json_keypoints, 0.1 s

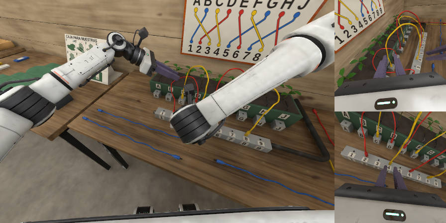R 425 -133 92, 59 -31 -75, -28 -94 18, 23. L 614 -63 190, 11 -84 -54, -99 -11 -3, 23. Base. Camera 149 -3 464, 67 -3 -74, -4 -100 0
{"right": {"points": [355.1, -95.9, 181.9, 431.3, -112.9, 88.2, 419.4, -153.6, 95.8]}, "left": {"points": [601.1, 37.8, 254.7, 592.3, -65.1, 189.7, 635.2, -60.4, 191.0]}, "base": [0.0, 0.0, 0.000]}

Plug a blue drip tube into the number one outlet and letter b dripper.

{"right": {"points": [355.7, -93.1, 191.5, 423.4, -109.5, 91.4, 414.9, -150.5, 101.6]}, "left": {"points": [599.9, 47.4, 309.2, 585.3, -52.3, 240.6, 628.3, -50.8, 242.7]}}
